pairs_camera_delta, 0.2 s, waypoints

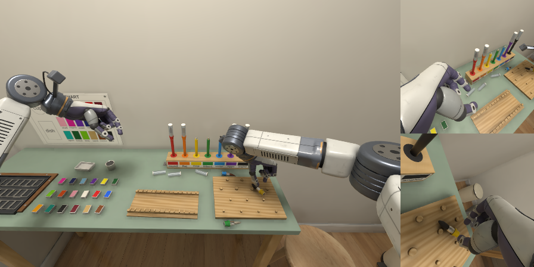R 224 175 622, 16 95 26, 88 -25 40, 12, tips 15 27 124, 15 66 125, 7 43 74, -9 40 66, -21 39 59. L -273 1 537, 56 80 21, -32 44 -84, 13, tips 15 -27 124, 15 -66 126, 6 -43 74, -10 -40 66, -21 -39 60. Base. Camera 556, 0 -84 -55

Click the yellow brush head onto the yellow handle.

R: position x=-1 y=+8 z=+6 rotation rx=-3.9 ry=+1.0 rz=-2.6 grip=-1 thumb thumb_x=+0 thumb_y=-1 thumb_z=+0 index index_x=+0 index_y=-1 index_z=+0 middle middle_x=+0 middle_y=+0 middle_z=+0 ring ring_x=+0 ring_y=+0 ring_z=-1 little little_x=+0 little_y=+0 little_z=-1 | L: position x=+0 y=-1 z=+0 grip=+1 thumb thumb_x=+0 thumb_y=+1 thumb_z=+0 index index_x=+0 index_y=+0 index_z=+0 middle middle_x=+0 middle_y=+0 middle_z=+0 ring ring_x=+0 ring_y=-1 ring_z=-1 little little_x=+0 little_y=+0 little_z=+0 | base forward=+0 left=+0 turn_left=+0.0
